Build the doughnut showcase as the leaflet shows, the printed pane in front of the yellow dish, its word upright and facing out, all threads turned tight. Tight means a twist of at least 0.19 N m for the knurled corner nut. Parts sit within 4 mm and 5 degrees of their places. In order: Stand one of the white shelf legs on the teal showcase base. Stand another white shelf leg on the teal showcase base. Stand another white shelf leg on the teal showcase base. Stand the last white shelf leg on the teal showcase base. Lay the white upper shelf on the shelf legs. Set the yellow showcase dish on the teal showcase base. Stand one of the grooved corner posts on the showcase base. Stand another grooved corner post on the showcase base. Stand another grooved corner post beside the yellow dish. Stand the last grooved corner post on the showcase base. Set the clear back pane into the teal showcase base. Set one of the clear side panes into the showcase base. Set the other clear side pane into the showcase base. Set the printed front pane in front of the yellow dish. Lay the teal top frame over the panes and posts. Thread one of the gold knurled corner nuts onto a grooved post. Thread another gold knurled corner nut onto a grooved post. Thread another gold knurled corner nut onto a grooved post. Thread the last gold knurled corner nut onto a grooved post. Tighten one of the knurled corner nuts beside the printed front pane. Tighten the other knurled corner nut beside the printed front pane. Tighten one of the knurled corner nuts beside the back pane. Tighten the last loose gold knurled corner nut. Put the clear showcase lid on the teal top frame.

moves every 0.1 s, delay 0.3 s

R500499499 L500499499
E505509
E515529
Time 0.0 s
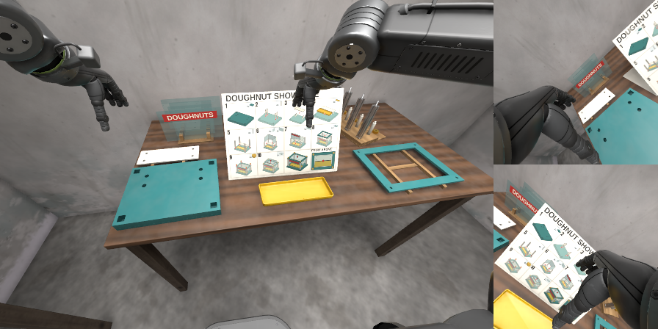C546 R535559354500600500489500599081t513490603i518589604m503590605r489590602l476588586e600517287 L429550338500600500512500401081t513510603i518411604m503410605r489410602l476412586e386514254 E493545

E525550
E527555
E520540
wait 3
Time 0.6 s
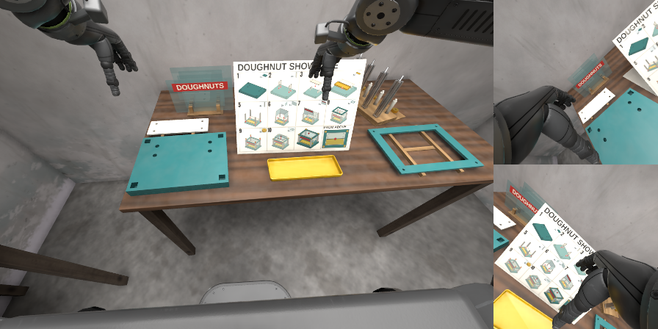C554 R544556353500600500496500600081t513490603i518589604m503590605r489590602l476588586e604513281 L437547346500600500504500400081t513510603i518411604m503410605r489410602l476412586e389511265 E498554

hold
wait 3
Ri499500500m500493500r500498500
Ri497500500m500474495r500479500l501492504
Ri496500500m501455478r501454487l503466504
Ri496500500m502456461r502450465l506447486
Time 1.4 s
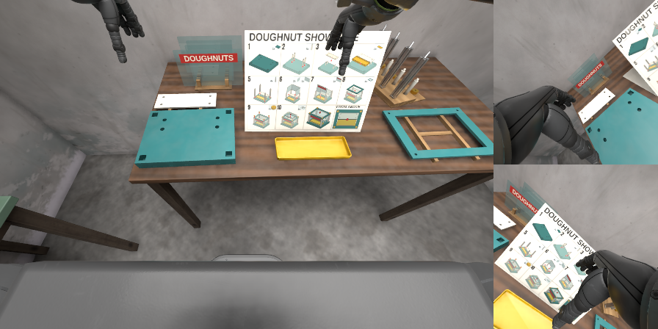C559 R549555353500600500500500600081t513490603i518589604m503589605r489590602l476588586e606512279 L442546349500600500500500400081t513510603i518411604m503410605r489410602l476412586e390509270 E500558

Rm501474463r502466454l505456465
Rm500491479r501489469l502478463
Rm501498493r501498486l500497478
Rm500500498r500500496l500500493
Rl501500496 L498501497500501500500
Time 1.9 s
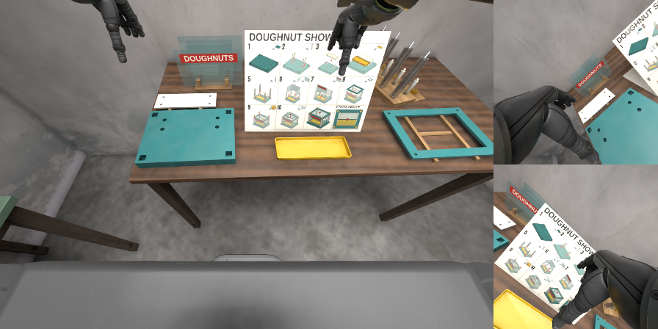C559 R549555353500600500500500600060t513490603i513588604m505537566r491534564l482533566e606512279 L442546349500600500500500400081t513510603i518411604m503410605r489410602l476412586e390509270 E500558

Rm500500499l501500497 L488506490500504500500
Rr500500499l501500498 L475512481500507500500
L461519471500510500500
L452523465500513500500
L448526462500514500500
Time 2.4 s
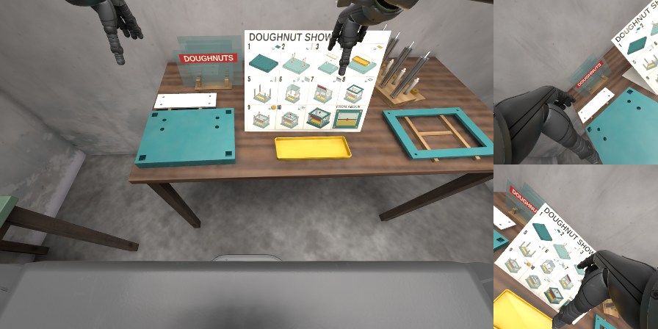C559 R549555353500600500500500600060t513489603i513588604m505537563r492534556l482532551e606512278 L440547348500600500498500400081t513510603i518411604m503410605r489410602l476412586e389510269 E500558

L448527461500515500500
R501500499 L447528461499515500500
L448528461499515501500
L448527462499515501500
L451525463499515501500e497549460
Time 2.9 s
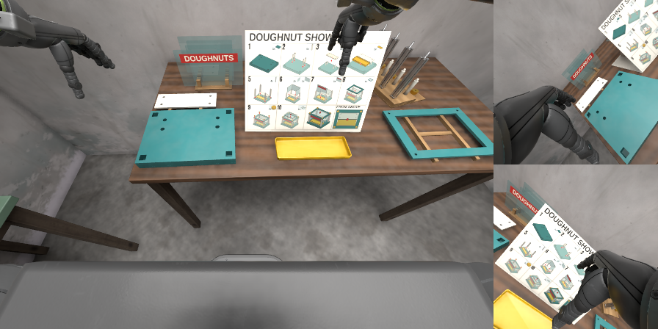C559 R549555353500600500500500600060t513489603i513588604m505536562r492534555l483532550e606512279 L421557334500600501480501402081t513510603i518411604m503410605r489410602l476412586e375530254 E500558

L458522469499512500500e501535466
L467517475499509501500e502520473
L480509485e501509482
L491504492499503501500
hold
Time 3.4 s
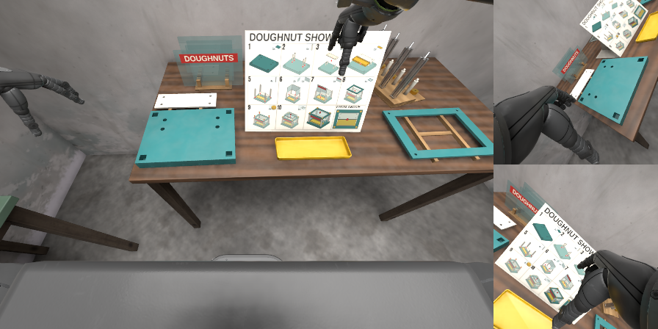C559 R549555353500600500500500600060t513489603i513588604m505536562r492534555l483532550e607512279 L401568320501600501461501408081t513510603i518411604m503410605r489410602l476412586e371554236 E500558

hold
L500499499500500500500
hold
R501497499e500497501 L500496499e500498500
R501490499e500490501 L501490499e500491501
R501480499e500481501 L501480499e500481501
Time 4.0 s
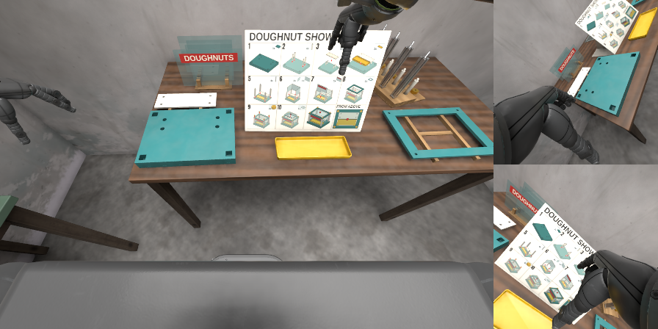C559 R549555353500600500500500600060t513489603i513588604m505536562r492534555l483532550e606512279 L397569318500600500457500409081t513510603i518411604m503410605r489410602l476412586e371556232 E500558

R501472499e499474500 L501472499e500473501
R501467498e499471500 L501467499e500470502
R500468498e499471500 L501467499e500470502
R500472499e499472501 L501472499e500472501
R500481499e500477501 L501480499e500477499
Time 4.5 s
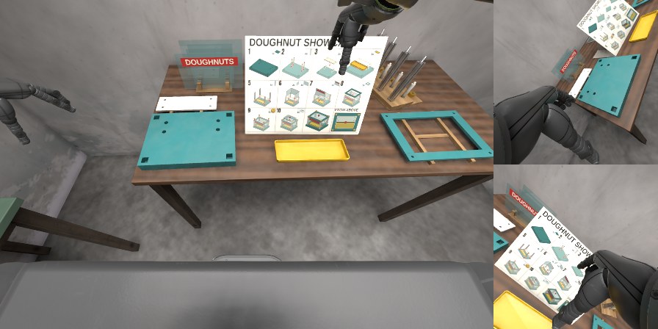C559 R549554353500600500500500600060t513489603i513588604m505536562r492534555l483532550e606512279 L397569318500600500458500409081t513510603i518411604m503410605r489410602l476412586e371557232 E500558

R501490499
hold
hold
hold
B500499501
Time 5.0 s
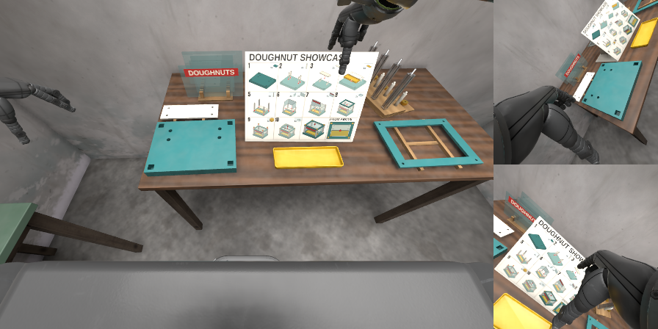C559 R549555353500600500500500600060t513489603i513588604m505536562r492534555l483532550e606512279 L397569318500600500458500409081t513510603i518411604m503410605r489410602l476412586e371556232 E500558

B504495507
B511488520
B519479535
B527471549
B534464560
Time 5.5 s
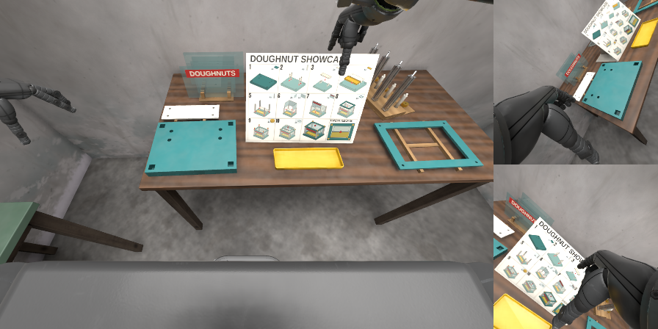C558 R549554353500600500500500600060t513489603i513588604m505536562r492534555l483532550e607512278 L397569318500600500458500409081t513510603i518411604m503410605r489410602l476412586e371557233 E500558

B539460568
B542457574
B544456577
B544456576
B541458572
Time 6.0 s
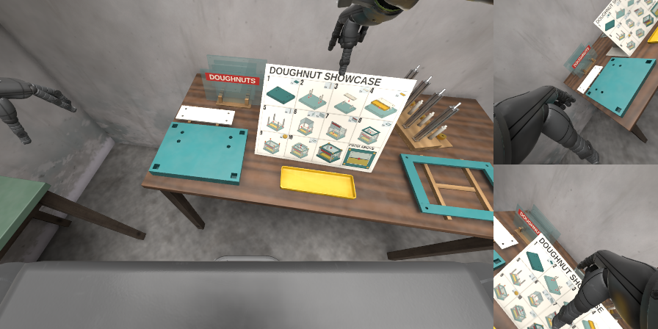C559 R549555353500600500500500600060t513489603i513588604m505536562r492534555l483532550e605512274 L397569318500600500458500409081t513510603i518411604m503410605r489410602l476412586e369556234 E500558

B536462565
B531467556
B524474543
B516482529
B507492514
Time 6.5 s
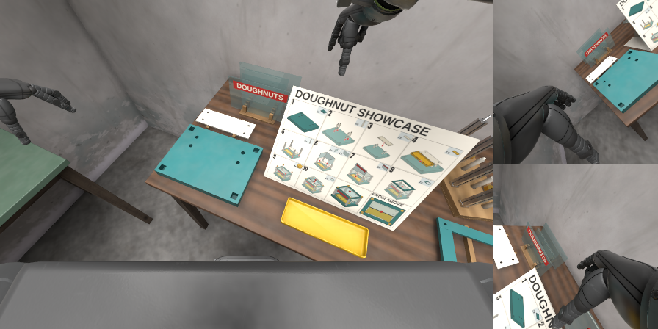C559 R549555353500600499500501600060t513489603i513588604m505536562r492534555l483532550e605512275 L397569317500600500458500409081t513510603i518411604m503410605r489410602l476412586e369556232 E500558

hold
hold
hold
hold
hold
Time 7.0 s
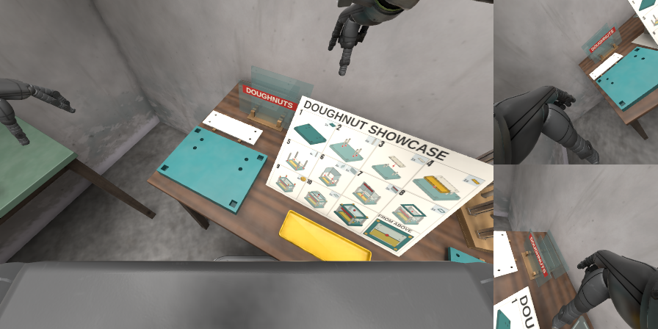C559 R549555352500600500500500600060t513489603i513588604m505536562r492534555l483532550e606512278 L397569317500600500458500409081t513510603i518411604m503410605r489410602l476412586e371557231 E500558

hold
hold
hold
R514502492t500504501i500496501
R529506486t500510501i500490501
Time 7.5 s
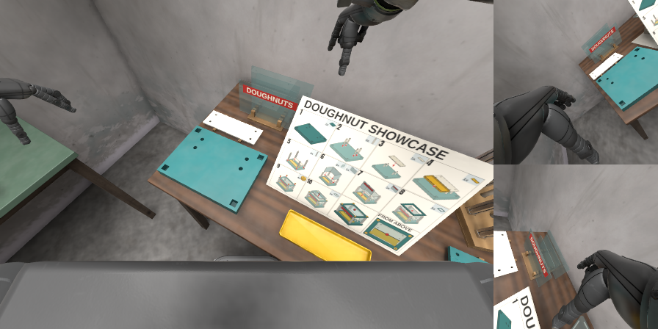C559 R549555353500600500500500600060t513489603i513588604m505536562r492534555l483532550e606512279 L397569318500600500458500409081t513510603i518411604m503410605r489410602l476412586e371556232 E500558

R547510478t500511501i500488501
R557512473t500513500i500491499
R562513470t500512500i500492499
R563513469t500512500i500490500e534539452
R563514468499499500500t500513500i500488500
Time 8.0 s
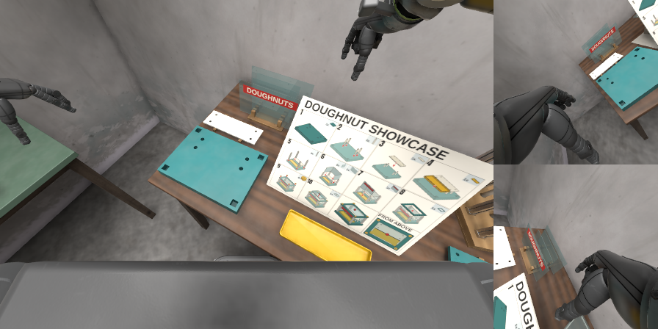C559 R559557348500600500500500600044t513499605i513576606m505536562r492534555l483532550e612516274 L397569318500600500458500409081t513510603i518411604m503410605r489410602l476412586e371557232 E500558

R563514468t500510499i500490499m500500499r500500499l500501499
R564514469t500499500i500499500m500501500r500501500l500501500
R564515469t500501500i500499500m500500501r500500501
R564515469t501507499i501491499m500500499r500500499l500500499
R563515468t502524494i503475493m500500497r500500498l500500498
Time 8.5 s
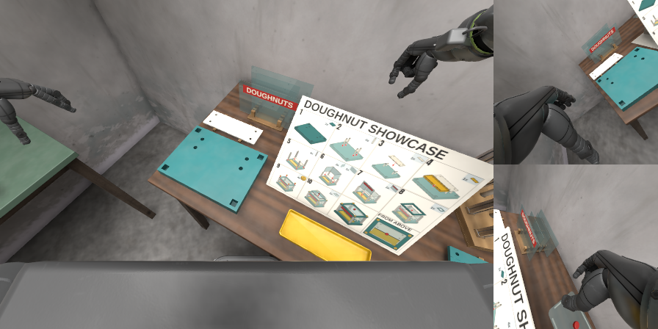C559 R584562336499600500499500600019t513517604i513561605m505536562r492534555l482533550e626533254 L397569318500600500458500409081t513510603i518411604m503410605r489410602l476412586e371557232 E500558

R563515468t500501500i500499500m501500500r500499500l500499500e500535458
R563515469i499509502m500500501r500500501l500500501e497525460
R565516468e496513459
R565515468i499506501e495506462
R564516468500499499500e495499465
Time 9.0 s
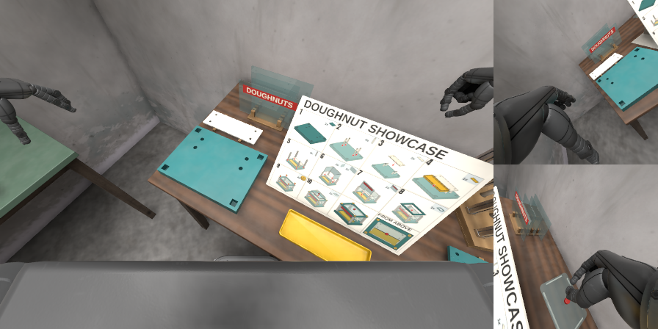C559 R609568324499600500499500600004t514527603i514550603m506537561r492533555l482533549e629554237 L397569318500600500458500409081t513510603i518411604m503410605r489410602l476412586e371556232 E500558

R564515469e495493469
R563515469e495487472
R563515469e496486479
R563516469e497490486
R563517469
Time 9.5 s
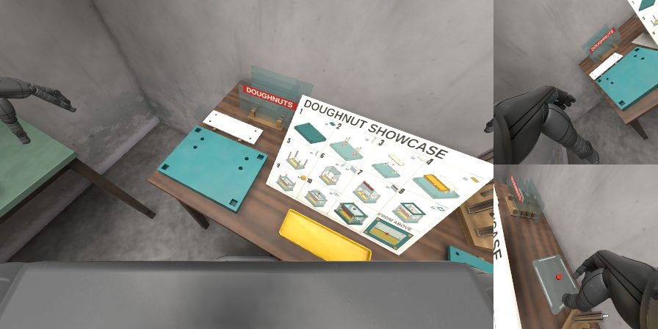C559 R635575312499600500498500600018t513518604i513561606m505537562r492534555l482533550e627556221 L397569318500600500458500409081t513510603i518411604m503410605r489410602l476412586e371556232 E500558

R562519469
R562520469
R561522470
R559525471500500499500
R549534476
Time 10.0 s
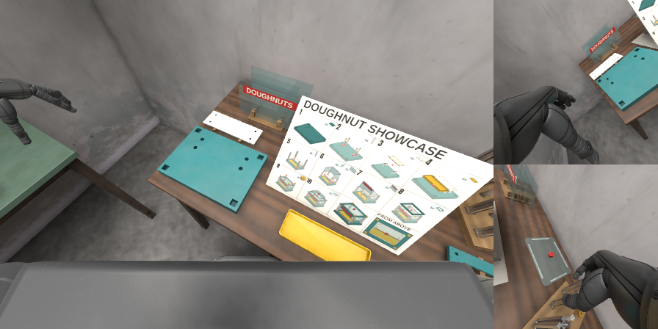C559 R661583300499600500498500600018t513518604i513561606m505537562r492534555l482533550e626554216 L397569318500600500458500409081t513510603i518411604m503410605r489410602l476412586e371556232 E500558

R538544481
R523554488
R512559494
R504554498
R500544499
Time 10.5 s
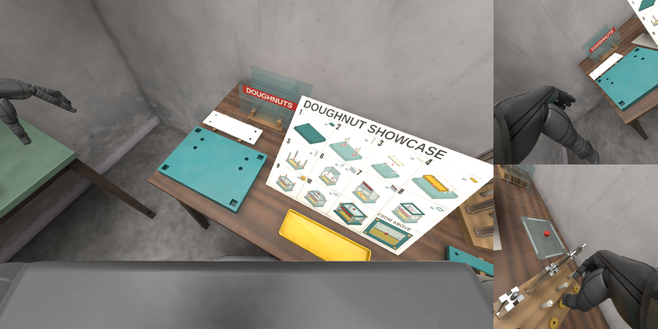C559 R682596290499600500497500600018t513518604i513561606m505537562r492534555l482533550e627554221 L397569318500600500458500409081t513510603i518411604m503410605r489410602l476412586e371557232 E500558

R499526499500500499500
R499513499
hold
hold
hold
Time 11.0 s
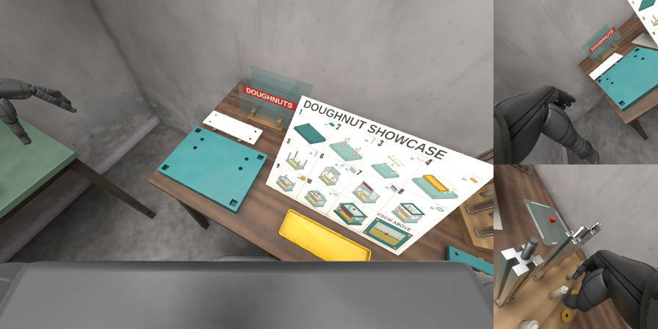C559 R684615289500600500498500600018t513518604i513561606m505537562r492534555l482533550e628557225 L397569318500600500458500409081t513510603i518411604m503410605r489410602l476412586e371556232 E500558

hold
hold
hold
R499498499
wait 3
R500510501500499500500
R501521502500499501500
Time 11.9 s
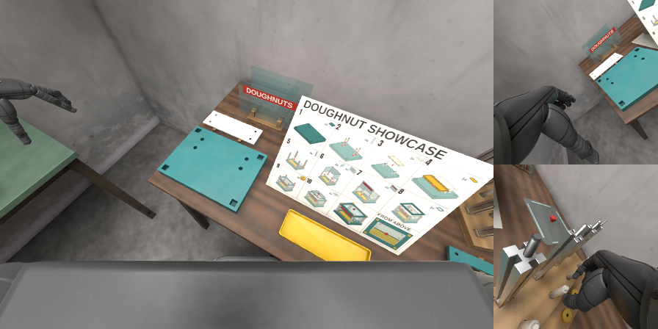C559 R684615289500600500497500600018t513518604i513561606m505537562r492534555l482533550e628557225 L397569318500600500458500409081t513510603i518411604m503410605r489410602l476412586e371556232 E500558

R501528502
R501527501e500508513
R500519499
hold
hold
hold
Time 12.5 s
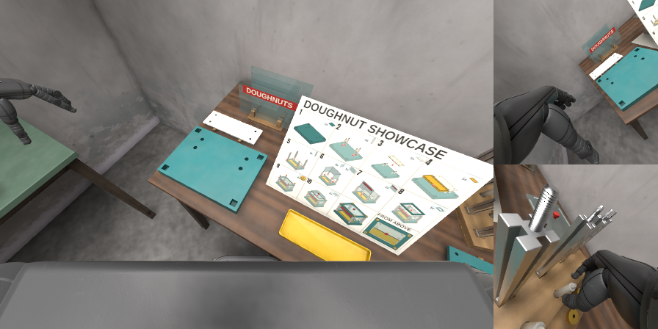C559 R684623289499600500497500600018t513518604i513561606m505537562r492534555l482533550e628558229 L397569318500600500458500409081t513510603i518411604m503410605r489410602l476412586e371556232 E500558

hold
Rt500503500i500497500
Rt500505500i500494500
hold
Rt500504500i500494500
Rt499504500i500494500
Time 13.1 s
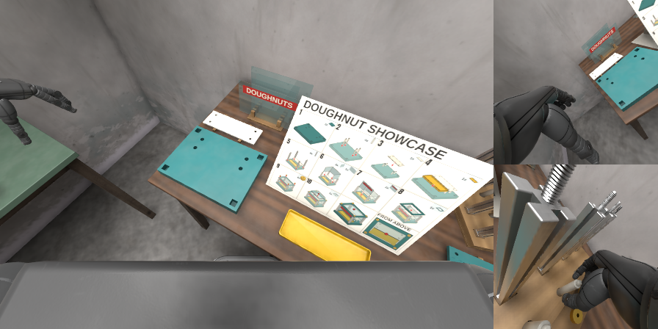C559 R684625289499600500497500600017t513519604i513560606m505537562r492534555l482533550e628559230 L397569318500600500458500409081t513510603i518411604m503410605r489410602l476412586e371557232 E500558

Ri500494500
Rt500503500i501494500
Rt500504500i501494500
Rt500504500i501493499
Rt500503499i500495498
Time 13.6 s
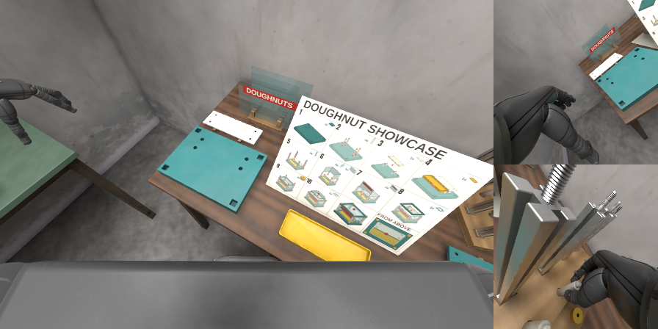C559 R684625289499600500497500600006t512525604i513550606m505537562r492534555l482533550e628559230 L397569318500600500458500409081t513510603i518411604m503410605r489410602l476412586e371556232 E500558

R500498500t501505498i501494497m500500498r500500498l500500498
R500491499t501508498i501493498m500500497
R499480499t501509498r500500497
R499467499m500500497l501500498
R499456499500499500500i501492497m500500497r500500498
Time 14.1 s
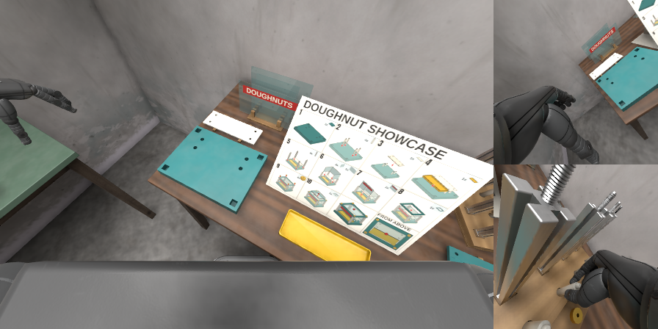C559 R684625289499600500497500600004t512525604i514547605m505537561r492534554l482533549e628559230 L397569318500600500458500409081t513510603i518411604m503410605r489410602l476412586e371556232 E500558

R499444499500498500500i502491497r500500498l501500498
R499436499500497500500t501508498i502490497m500500498r500500498l500500498
R499432499500497500500t501509498m500500498
R499430498500497500500r500501498
R498431500500497500500l500501499e502483505
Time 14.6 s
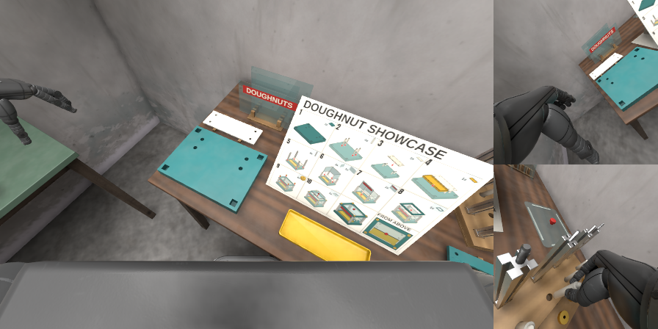C559 R684610290499600500495500600003t513527604i514547606m505537557r492534551l482533546e628557226 L397569318500600500458500409081t513510603i518411604m503410605r489410602l476412586e371556232 E500558

R496434502500497500500m500501499e502476508 Le500500501
R484446515500497500500e501474505 Le500500501
R470460529500497500500r500501499l500501499e500476501
R457472541500496500500e498480498
R451479545e500486502
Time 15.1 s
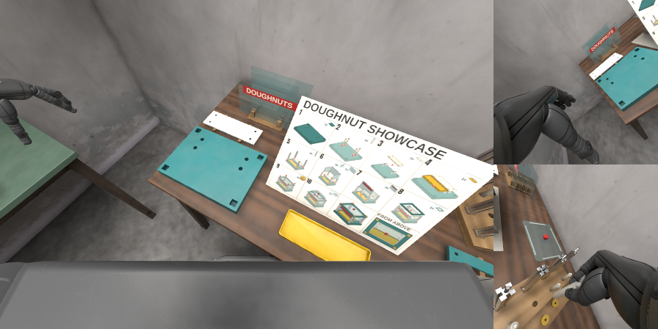C559 R684582290500600500492500600003t512527605i514547606m505537555r492535549l482534545e628551225 L397569318500600500458500409081t513510603i518411604m503410605r489410602l476412586e371557232 E500558

R448484546500496501500e501492507
R447486545
R446487544501496501500
R446487543
R445488542501497500500
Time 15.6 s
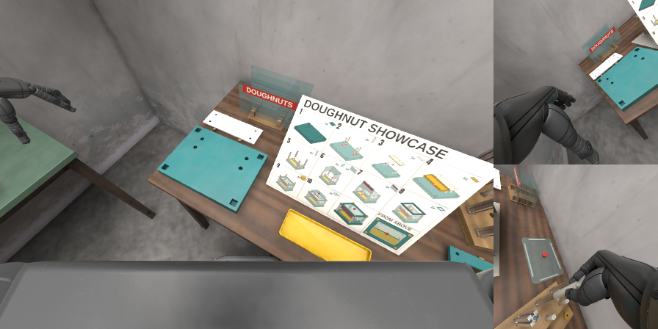C559 R667571306500600499487501599003t512527605i514547606m505538554r492535548l482535544e628542226 L397569318500600500458500409081t513510603i518411604m503410605r489410602l476412586e371556232 E500558

R444488541500497500500
R443488539500496500500
R442488538
R441489536501497501500
R441489535501497501500t503509498
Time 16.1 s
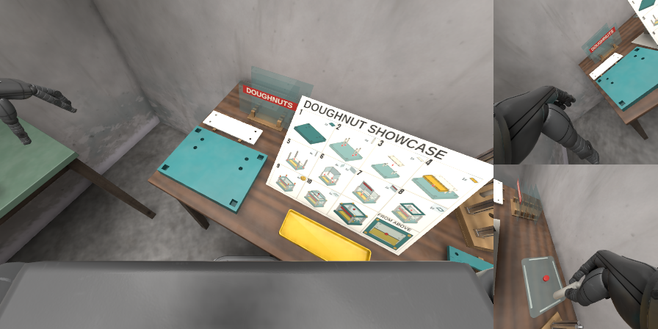C559 R644566324500600499483501599003t512527605i514547606m505538554r492535548l482535544e629543233 L397569318500600500458500409081t513510603i518411604m503410605r489410602l476412586e371556232 E500558

R440489533501496501500
R439490532
R438490530501497500500
R437490529500497500500t501508498i501492497e490501541 Le500500501
R436490527501497500500t501509497i501491497e488495540 Le500501501
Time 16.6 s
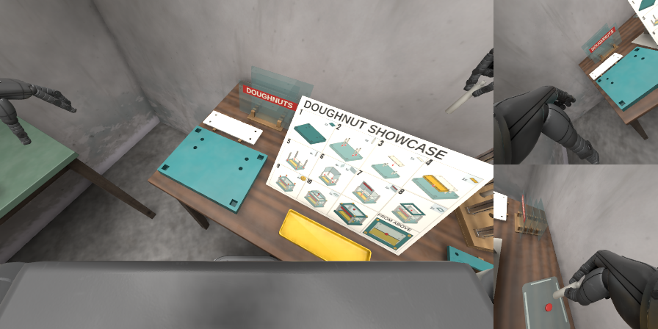C559 R623563337500600499479501598003t513527605i514547606m505538554r492535548l482535544e629546247 L397569318500600500458500409081t513510603i518411604m503410605r489410602l476412586e371556232 E500558

R435490526500497500500t500507497i500492497e486488538
R435490524501497500500t500508497e485482536
R435490522500497500500t500507498e483478535
R435491520501497500500t501508498e481475534
R434491518501497501500t501509498e478473534
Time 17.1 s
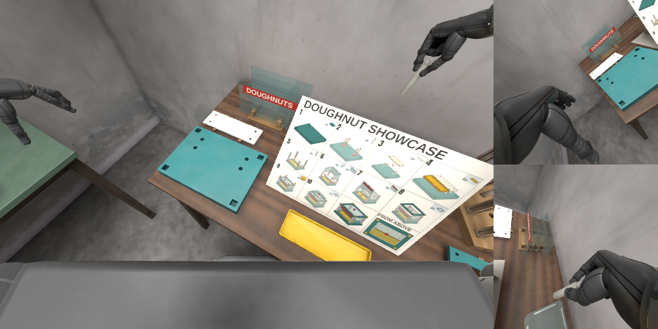C559 R595558351500600499475501597003t514527604i513547606m505538554r492535548l482535544e625546263 L397569318500600500458500409081t513510603i518411604m503410605r489410602l476412586e371557232 E500558

R433491517501496501500e476469531
R433491515e472471533
R433492513500497500500i502491497e469477534
R432493512500497500500e466478533
R432493510500497500500t500506499i501493498e462476532
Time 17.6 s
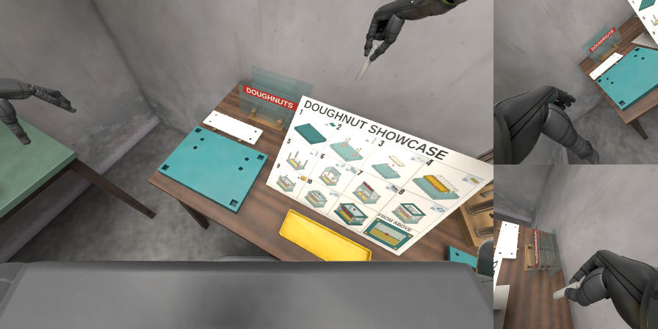C559 R567555359500600500470500595003t514527605i513547606m505538554r492535548l482535544e617536277 L397569318500600500458500409081t513510603i518411604m503410605r489410602l476412586e371557232 E500558

R432492509501497501500t500505499i500494498m500499501r500500501l500499501e460477530
R431492506501497501500t500506499i500493498m500499502
R431493505501497501500t500507498
R431494503501497500500t500508497i501492497
R431495501500497500500t501509497i502491497m500500499
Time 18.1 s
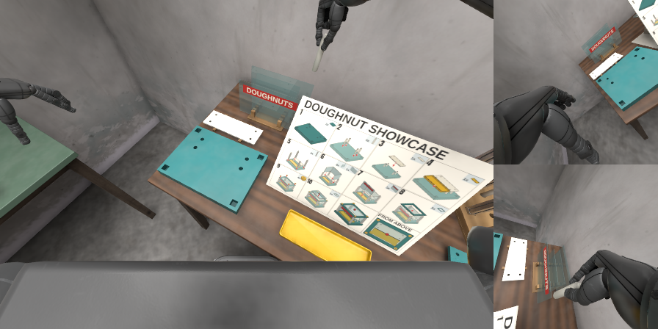C559 R540552364500600499466501594003t513527605i513547606m505537555r492535549l482534544e603526291 L397569318500600500458500409081t513510603i518411604m503410605r489410602l476412586e371557232 E500558

R431495499500496500500r499500499e449489522
R431495498l501501499e448489518
R432495497501497501500i501491497e446490515
R432496495501497501500e444493513
R432496494501497501500e443495510
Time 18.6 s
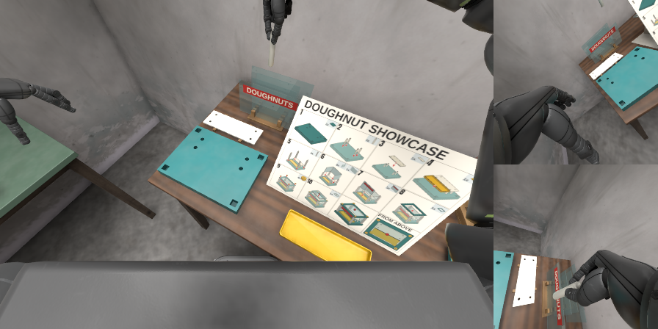C559 R511550366501600499462501593002t513527604i514547606m505537555r492535549l482534545e584521302 L397569317500600500458500409081t513510603i518411604m503410605r489410602l476412586e371557232 E500558

R432497492501497501500e441497508
R432498491501497501500e439499505
R432500489501497500500e438501500
R435506488501497500500e439504498
R440514488501497500500e444510497
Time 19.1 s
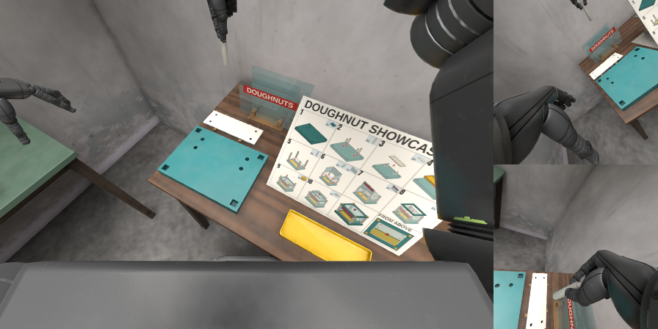C559 R483548364500600499458501591002t513527604i514547606m505537555r491535548l482535544e561517307 L398569317500600500458500409081t513510603i518411604m503410605r489410602l476412586e371557232 E500558

R458531491501497501500e465519502
R478549495501497501500
R494562498500497501500
R501568499500497501500t501507498i501492497m500501499e508541514
R502569499500496501500t501506499i501493498e508545513
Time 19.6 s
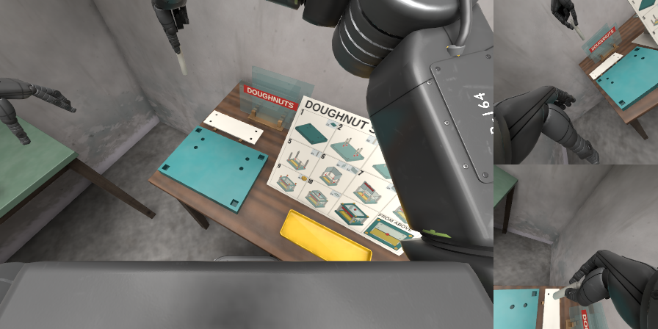C559 R459554360501600499455501589002t513527604i514547606m505537555r491535548l482535544e539519307 L398569318500600500458500409081t513510603i518411604m503410605r489410602l476412586e372557232 E500558

R501569498t501505499i501494498m500500501r500500501l500499501e507551511
R501569499500497500500e503552508
R501569498500497500500m500499502r500500502l500499502e502554505
R502568499500497500500e501551501
R502566499501497500500e498549499
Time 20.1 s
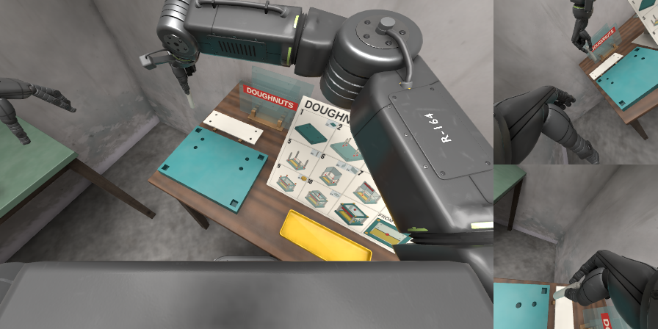C559 R458582360500600499451500587003t513527605i514547606m505537555r491535549l482534544e540535312 L398569317500600500458500409081t513510603i518411604m503410605r489410602l476412586e372557232 E500558

R502556499e497540497
R501545498e496534496
R501527498500499500500e496522497
Re497512498
hold
